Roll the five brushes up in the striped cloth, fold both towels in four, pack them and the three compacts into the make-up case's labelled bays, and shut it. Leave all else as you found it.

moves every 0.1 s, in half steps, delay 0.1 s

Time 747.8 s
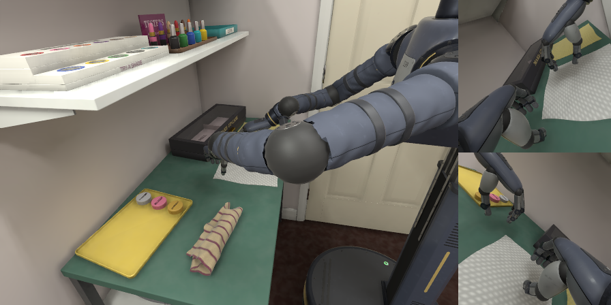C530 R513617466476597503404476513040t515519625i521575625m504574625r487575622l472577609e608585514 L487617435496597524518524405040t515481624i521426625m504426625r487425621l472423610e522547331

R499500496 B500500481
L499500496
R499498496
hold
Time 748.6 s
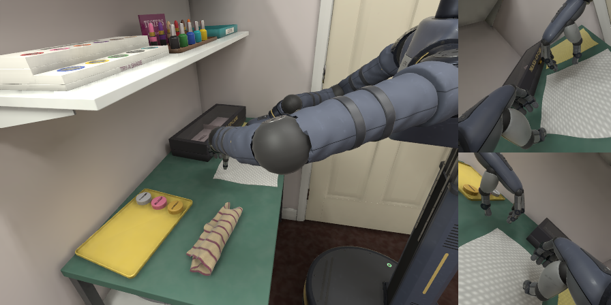C530 R517617471476597504405475517040t515519625i521575625m504574625r487575622l472577609e615586515 L489617441496597524515524404041t515481624i521425625m504425625r487425621l472422610e518545338

R524500501501498504500m500511500 L535500490506486500500e504486479
R521500504 L528498491504488499500e514528469
R517500503500500503500 L523502491503488500500l500496500e520548466
R514500503500500503500 L520502491504488501500
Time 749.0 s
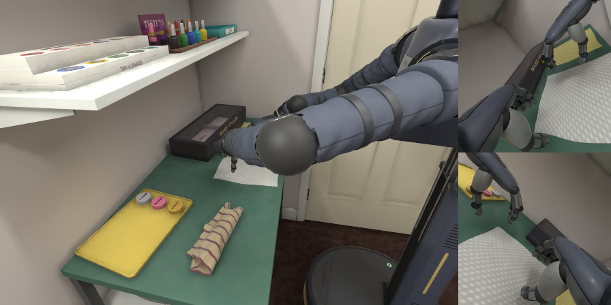C530 R521617472473596505405473516061t515509625i521585625m504585625r487586622l472588609e620586517 L495617439493596527524527407061t515491624i521415625m504415625r487415621l473414610e520547332

R517502503500500503500 L521500493504488501500
R525502506500498506500 L532500493504484501500l500499500
R535502507501498510500 L547502487507476504500l500501500e551586460
R541502510501498510500 L552504484509470506500
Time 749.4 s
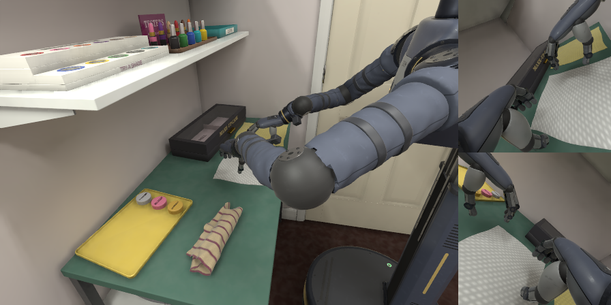C530 R526618473469595505406468515061t515509625i521585625m504585625r487586622l472588609e626587519 L502618438489595529535531412062t515492624i521415625m504415625r487415621l473412610e527561325

R542502508501498510500 L554502483509468506500
R541504510501498510500 L552502487510468507500l500500499
R540506511501498510500 L552504490510468507500l499496499
R538506513501498510500 L551506491507470507500
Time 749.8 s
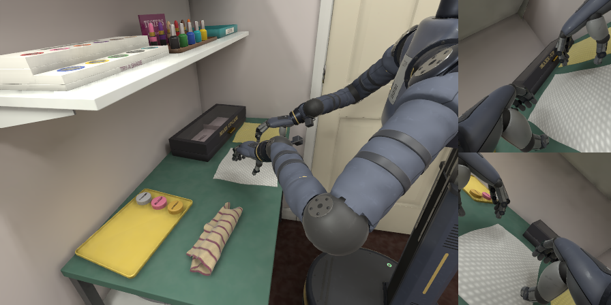C530 R534618474463593505408462514061t515509625i521585625m504585625r487586622l472588609e635587521 L511618435479592532551538423062t515492624i521415625m504415625r487415621l474417611e536573320

R538506513501500510500 L552506493507470507500
R537506514501500510500 L552508493506470508500l500499499
R535508513501498510500e545488511 L549508493506470508500e551558517
R535510513501498510500 L548510494506470508500e551556522
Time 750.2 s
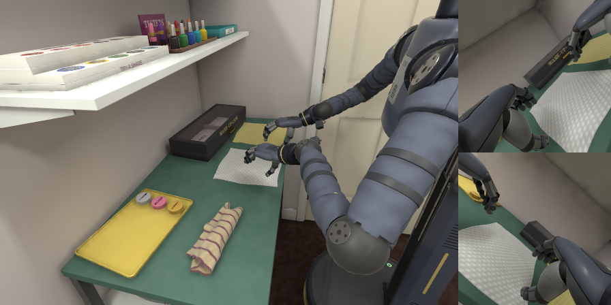C530 R542619478455589506412454512062t515509625i521585625m504585625r487586622l472588609e648585524 L523619432466589530566546441062t515492624i521415625m504415625r487415621l474416611e551590322

R534510514501500510500 L549510496506470508500l500500499e557556528
R533510515501500510500 L548512497506470508500l499495498e561554532
R534514517503500511500 L548514497506468508500e564550538
R531528517501500513500 L545530500504468510500l498494498
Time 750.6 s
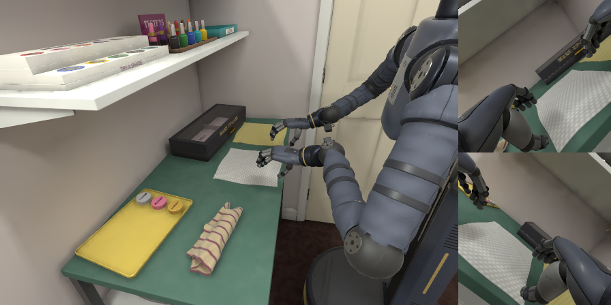C530 R549622481448585507416448511062t515509625i521585625m504585625r487586622l472588609e658583524 L532622431454585525575552460062t515492624i521415625m504415625r487415621l474417611e563601328

R528546517500500511500 L542548503503470511500
R521556513501500507500 L533556504503480508500
R511554506 L516552501
R503546500 L503544500l500500499
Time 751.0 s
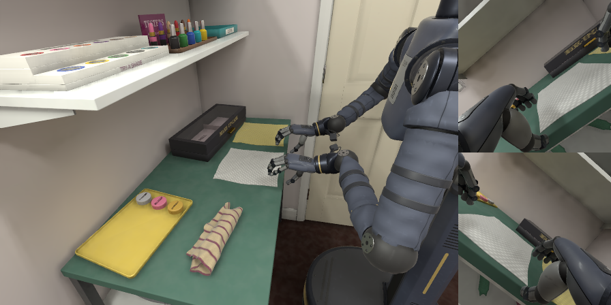C530 R554631483443582508419443511062t515509625i521585625m504585625r487586622l472588609e665584522 L539630431446582520577557472062t515492624i521415625m504415625r487415621l473416611e573607333

R500534497 L499534499l499496499
R500520497 L500522500e497500503
Le494500503
Ll500499499
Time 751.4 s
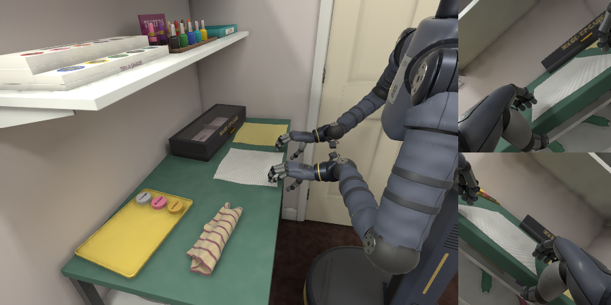C530 R554637483443582508419443511062t515509625i521585625m504585625r487586622l472588609e666587518 L539637431446582520577557472062t515492624i521415625m504415625r487415621l473415610e575607334

Ll500499499
Ll500500499
Ll499496499
hold
R499500501
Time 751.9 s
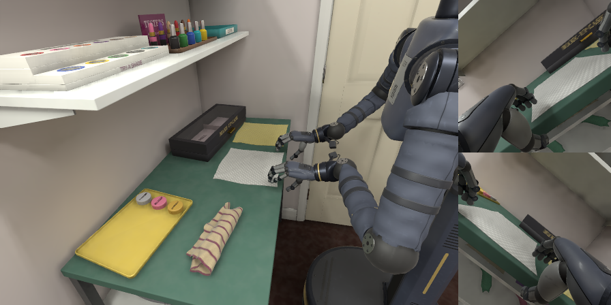C530 R554637483443582508419443511062t515509625i521585625m504585625r487586622l472588609e666587518 L539637431446582520577557472062t515492624i521415625m504415625r487415621l474417611e574607334

R499498501 Ll500500499
Ll500499499
Ll500500499
Ll499495498
